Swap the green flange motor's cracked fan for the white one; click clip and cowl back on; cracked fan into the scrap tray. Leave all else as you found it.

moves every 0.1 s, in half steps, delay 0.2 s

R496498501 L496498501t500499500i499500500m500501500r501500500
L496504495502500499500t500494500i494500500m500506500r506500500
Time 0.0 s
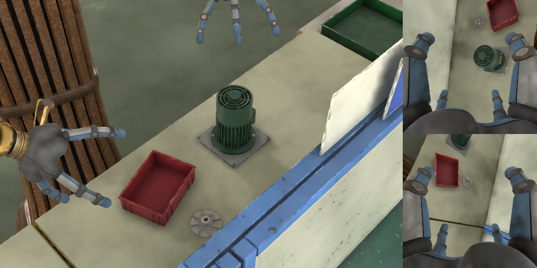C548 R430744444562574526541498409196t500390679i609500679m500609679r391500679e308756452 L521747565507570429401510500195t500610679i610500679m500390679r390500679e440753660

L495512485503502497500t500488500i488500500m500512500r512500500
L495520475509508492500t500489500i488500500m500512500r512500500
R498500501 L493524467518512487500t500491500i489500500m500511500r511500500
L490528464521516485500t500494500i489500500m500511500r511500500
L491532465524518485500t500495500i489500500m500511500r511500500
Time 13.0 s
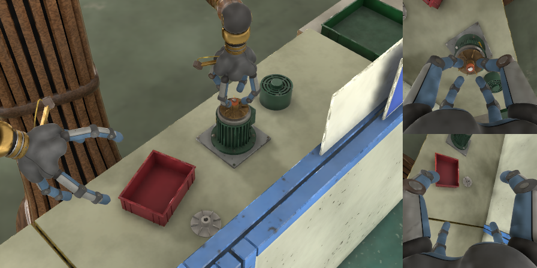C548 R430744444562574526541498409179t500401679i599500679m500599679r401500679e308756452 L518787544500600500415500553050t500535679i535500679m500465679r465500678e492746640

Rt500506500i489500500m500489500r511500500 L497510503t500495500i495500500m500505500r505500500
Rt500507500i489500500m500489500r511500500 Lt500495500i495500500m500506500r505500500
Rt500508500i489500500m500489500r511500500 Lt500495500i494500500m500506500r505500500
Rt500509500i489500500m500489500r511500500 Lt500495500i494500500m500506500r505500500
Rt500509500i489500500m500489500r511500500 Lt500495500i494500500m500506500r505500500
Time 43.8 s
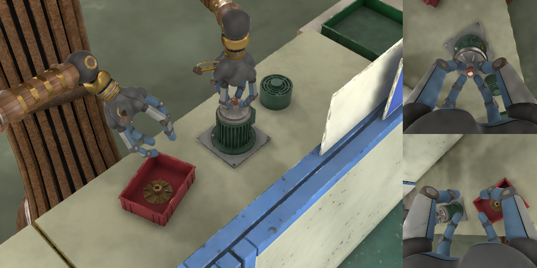C548 R465774490562577483432563537070t500455679i545500679m500545679r455500679e356694426 L518792544500600500415500552031t500525678i524500678m499475678r473500678e490748640

L497478503t500511500i511500500m500490500r491500500
L500460506t500515500i515500500m500485500r485500500
L511442519t500517500i518500500m500482500r482500500e522474505
L528442539t500517500i518500500m500482500r482500500
L549466563496500498500t500517500i519500500m500481500r482500500
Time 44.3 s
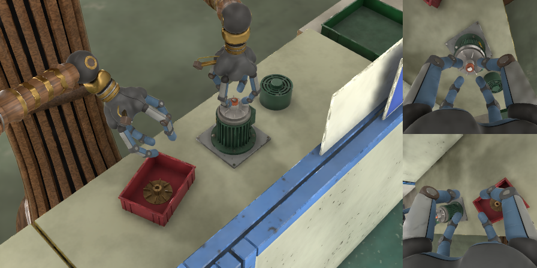C548 R465774490562577483432563537070t500455679i545500679m500545679r455500679e356694426 L518785544500600500415500552058t500539679i538500678m500462678r462500679e491747640

L563490583490500498500t500517500i519500500m500481500r481500500
L568498592486500496500t500518500i519500500m500481500r481500500
L567498590483500496500t500518500i518500500m500482500r481500500
L567498587483500496500t500514500i514500500m500486500r486500500
L566504586483500496500
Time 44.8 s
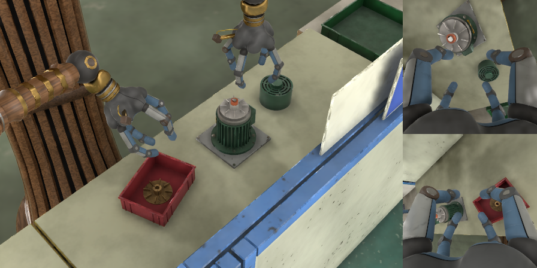C548 R465774491562577483432563537070t500455679i545500679m500545679r455500679e356694426 L534779564502600492415506552114t500567679i566500679m500434679r434500679e483740654

L566512586484498493500t500503500r496500500
L561528580484498493500
L548552565485500495500
L532574546485500495500
L518584527488498495500
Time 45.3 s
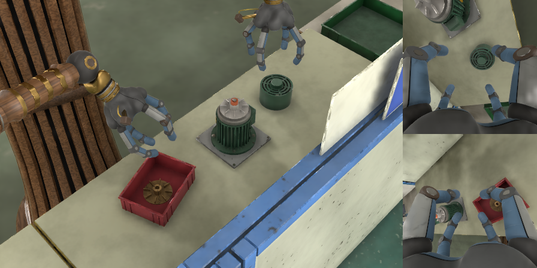C548 R465774490562577483432563537070t500455679i545500679m500545679r455500679e356694426 L552784586505597475415518550135t500578679i577500679m500423679r423500679e468739663

L505578512492498497500
L497558503
L496536498499500498500
L497516500
hold
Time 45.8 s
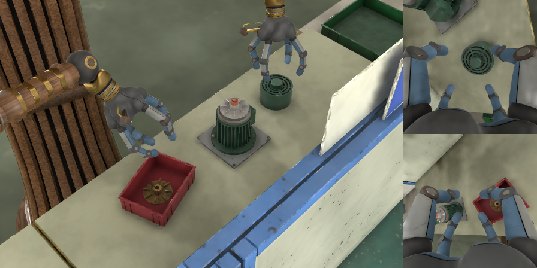C548 R465774490562577483432563537070t500455679i545500679m500545679r455500679e356694426 L556803591508594467416524548135t500578679i577500679m500423679r422500679e458748660

hold
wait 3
L497496500
hold
hold
L497510500
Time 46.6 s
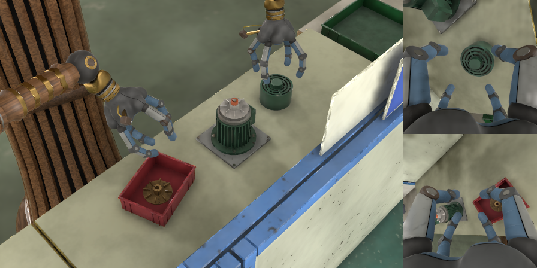C548 R465774490562577483432563537070t500455679i545500679m500545679r455500679e356694426 L556805591508594467416524548135t500578679i577500679m500423679r422500679e457749660

L499522498
L499536498
L498546501
L498550501
L498548501
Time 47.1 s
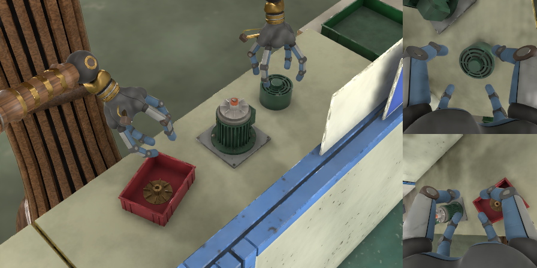C548 R465774490562577483432563537070t500455679i545500679m500545679r455500679e356694426 L557810590508594467416524548135t500578679i577500679m500423679r422500679e457750658

L497546500
L496546501
L496538501
L496526501
L498512501
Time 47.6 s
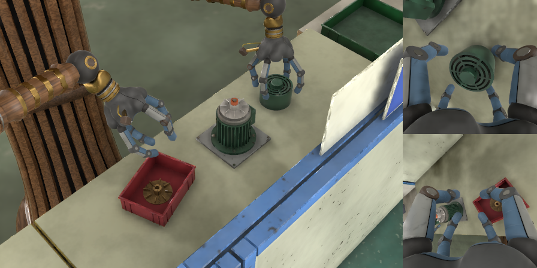C548 R465774490562577483432563537070t500455679i545500679m500545679r455500679e356694426 L557824590508594467416524548135t500578679i577500679m500423679r422500679e455755655

L498502501
hold
Lt500497500i497500500m500503500r502500500
Lt500495500i495500500m500505500r505500500
Li495500500m500505500
Lt500495500i495500500m500505500r505500500
